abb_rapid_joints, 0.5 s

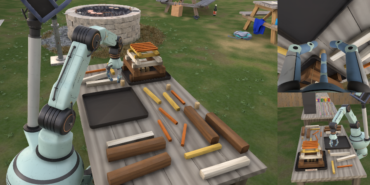R joints -37 22 83 -9 64 -49, 439 315 84, 0 0 -100, 1 100 0, 39, tips 0 -28 146, 24 14 146, -24 14 146. Torso joints 80. Base. Camera -180 -827 763, 49 70 -52, 82 -57 2
MoveAbsJ [-37.2,22.5,83.1,-8.8,64.1,-49.2], vmax, fine, tool0;
g_MoveTo 39.0;
Set_thumb [0.0,-27.6,146.4];
Set_index [23.8,13.7,146.5];
Set_middle [-23.8,13.7,146.5];
Set_torso [79.8];
Set_base [0.0,0.0,0.0];

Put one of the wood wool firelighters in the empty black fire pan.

MoveAbsJ [-37.3,22.2,83.5,-8.8,64.0,-49.1], vmax, fine, tool0;
g_MoveTo 39.1;
Set_thumb [0.0,-27.5,146.9];
Set_index [24.1,13.8,146.6];
Set_middle [-24.1,13.8,146.6];
Set_base [68.4,32.8,0.0];
